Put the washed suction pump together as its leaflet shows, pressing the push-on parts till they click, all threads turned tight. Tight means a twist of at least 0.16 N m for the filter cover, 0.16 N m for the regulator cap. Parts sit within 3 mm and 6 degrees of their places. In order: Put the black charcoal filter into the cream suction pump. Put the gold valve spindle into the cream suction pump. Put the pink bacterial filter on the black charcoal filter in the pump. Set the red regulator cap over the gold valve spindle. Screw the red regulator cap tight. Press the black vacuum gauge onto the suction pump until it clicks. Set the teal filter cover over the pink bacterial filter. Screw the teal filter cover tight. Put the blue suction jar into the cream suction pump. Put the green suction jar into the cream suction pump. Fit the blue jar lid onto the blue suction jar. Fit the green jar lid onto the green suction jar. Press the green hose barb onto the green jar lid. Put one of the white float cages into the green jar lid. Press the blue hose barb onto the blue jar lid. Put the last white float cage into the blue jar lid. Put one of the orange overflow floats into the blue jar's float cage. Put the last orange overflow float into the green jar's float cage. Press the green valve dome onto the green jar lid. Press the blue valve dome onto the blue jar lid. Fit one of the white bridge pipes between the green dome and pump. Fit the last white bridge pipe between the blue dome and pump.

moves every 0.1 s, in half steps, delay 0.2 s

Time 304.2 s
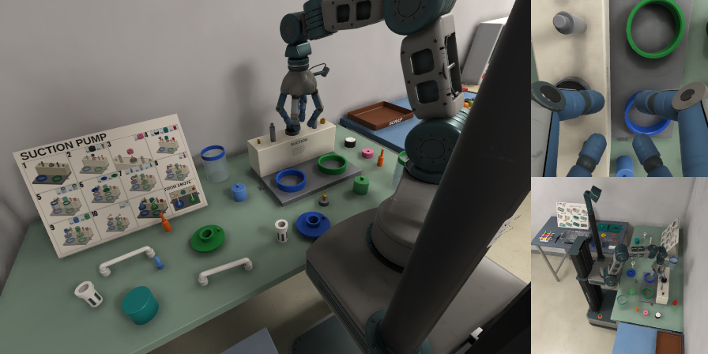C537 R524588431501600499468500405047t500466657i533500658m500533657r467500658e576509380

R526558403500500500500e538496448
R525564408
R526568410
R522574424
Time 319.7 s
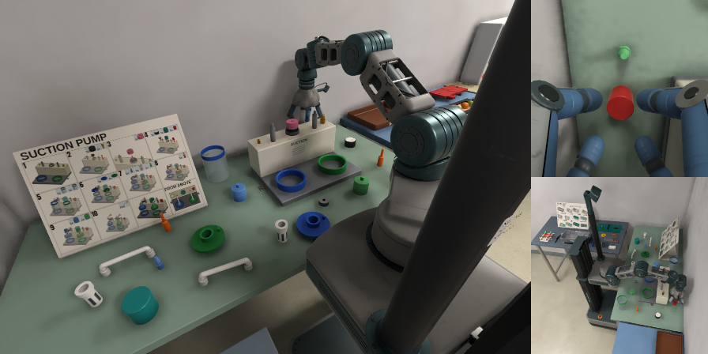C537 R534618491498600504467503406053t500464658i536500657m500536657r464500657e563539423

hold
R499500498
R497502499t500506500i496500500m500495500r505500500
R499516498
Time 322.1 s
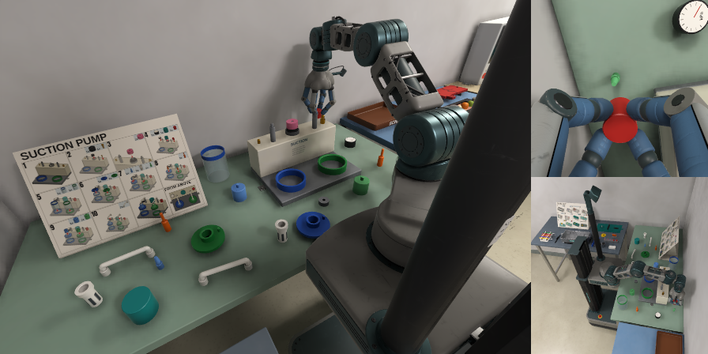C537 R550598493498600505448503414027t500478657i523500656m500524657r477500657e571532420

R556408499498542501500t500512495i484500493m501481491r518500492e517490501
R551408490498544501500t500513494i482500491m501479489r521500490
R539410477499544503500t500515493i480500490m501476488r523500488
R516426459499542503500m501476488
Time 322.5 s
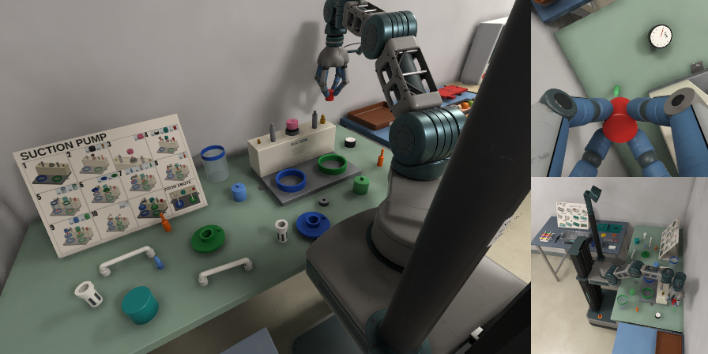C537 R562578492499600505426502432027t500478657i523500656m500524657r477500657e574528420

R492456437498540501500m501477488
R465488425498536501500m501477488
R445516419498530501500
R441536429498522501500
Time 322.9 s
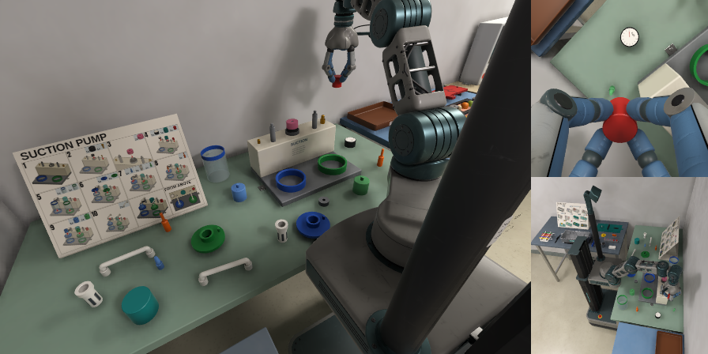C537 R561568480499600505410501457026t500478657i523500656m500524657r477500657e576518408

R451542444498512501500e495472453
R465542463500506500500m501476488
R474542477501504497500m501476488
R483540487501506496500m501476488
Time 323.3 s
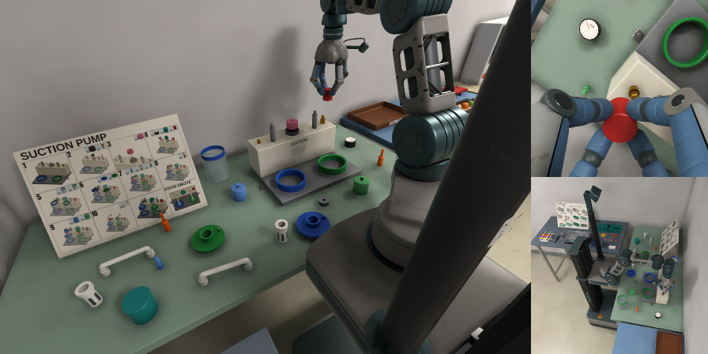C537 R550576468499600505405501468026t500478657i523500656m500524657r477500657e575512397

R492538494499508498500t500512494i484500492m501480490r519500490
R497532499500506500500t500510495i487500494m502483492r516500492
R500516500t500510496m502483492
Rm502483492
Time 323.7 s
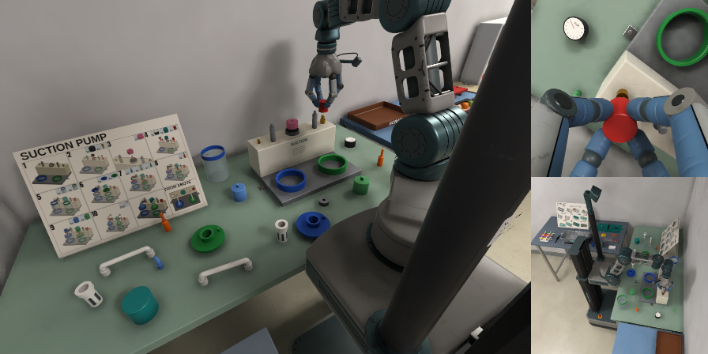C537 R547584466501600505404503472027t500478657i523500656m500524657r477500657e573512396

Rm502483492
Rm502483492
R500502500498500501500m502483492
R500508500496500501500m502483492
R501518502496500501500m502483492
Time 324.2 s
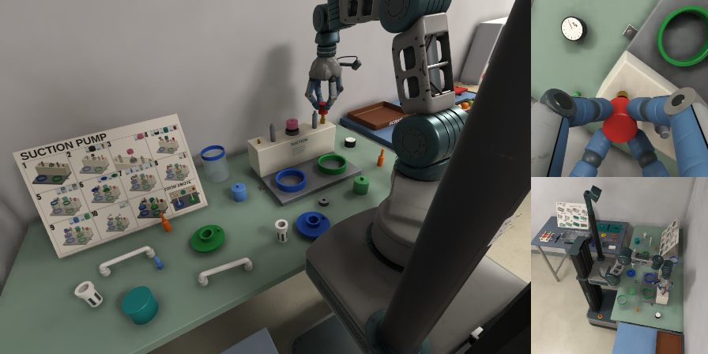C537 R547585466501600505404502473027t500478657i523500657m500524657r477500657e573512396

R501524502m502483492
R500528500m502482492
R499530498m502482492
R500524500m503482492
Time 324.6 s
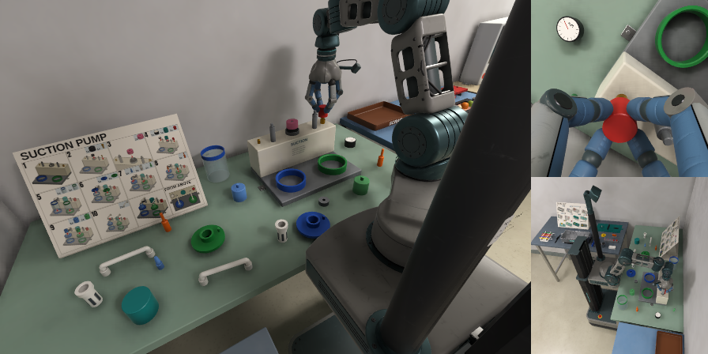C537 R547589466501600503404501473027t500478657i523500657m500524657r477500657e573513398

R500512500m503482492
Rm503482492
Rt501512494i485501493m503480490r518501491
Rt500511496i487501495m503482492r516501493
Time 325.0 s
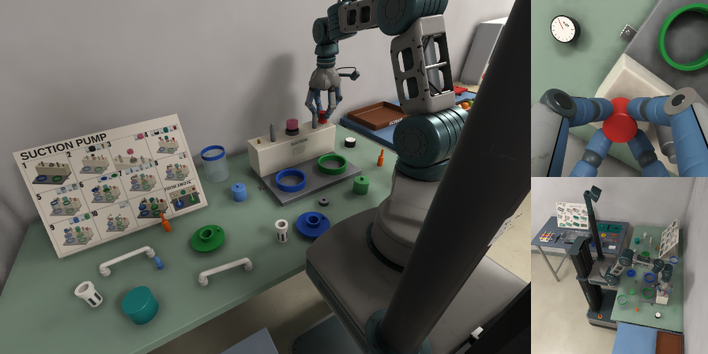C537 R547593466500600503404501473027t500478657i523500657m500524657r477500657e573513398

Rt500505498i493500498m501491497r508500497
R500502500t500499500i500500499m500500501r499500500
Rt500498500i502500500m500502500r498500500
Rt500496500i504500500m500504500r496500500
R500494500t500496500i504500500m500504499r496500500
R500480500
R500470500498500501500t500497500m500501500
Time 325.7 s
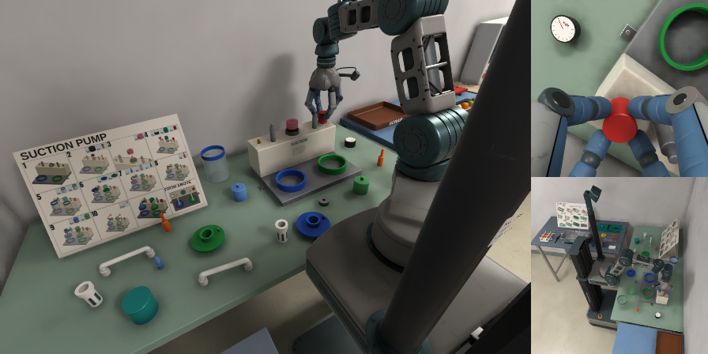C537 R547593466500600503404501473034t500474657i526500657m500527658r473500658e573513398

R498466501496500499500
R498472501494500500500i501500501
hold
hold
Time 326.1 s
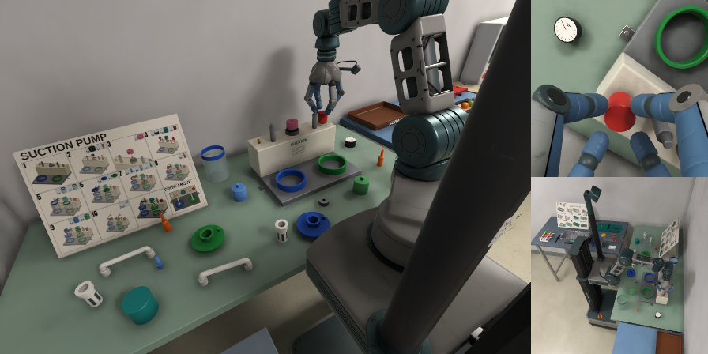C537 R547587466500600501404501473039t500471657i529500657m500529658r471500658e573513399

hold
R500500500
Rt500512500i488500500m500488500r512500500
R500498500i487500500
Rt500513500i487500500m500487500r513500500
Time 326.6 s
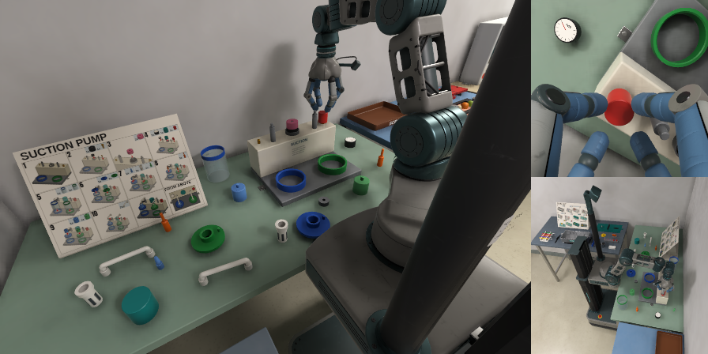C537 R547586466500600500404500473038t500471658i529500658m500529658r471500658e573513399

R500500500t500503499i495500498m500495498r505500498
R500502500t500508496i489500494m500488494r512500494
Rt500503499i496500498m500496498r504500498
Rt500507498i490500496m500490496r510500496
